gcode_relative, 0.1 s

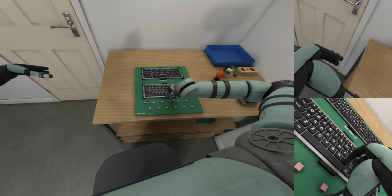R 410 -263 850, -7 2 -100, 97 -22 -7, 47, tips 13 -2 103, 11 80 103, 5 36 62. L 463 242 1102, 27 -78 -57, -79 -52 33, 81, tips 13 10 103, 18 -89 104, 3 -89 105. Camera 122 -17 1361, 52 -16 -84, -26 -97 3

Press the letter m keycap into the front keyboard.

T1 G91 G1 X0.0 Y-0.3 Z6.6 A0.0 B0.0 C0.0 S52.3
T1 M100 (thumb) 0.0 -2.9 1.0
T1 M100 (index) 0.7 3.8 0.5
T2 G91 G1 X0.3 Y-0.2 Z-0.1
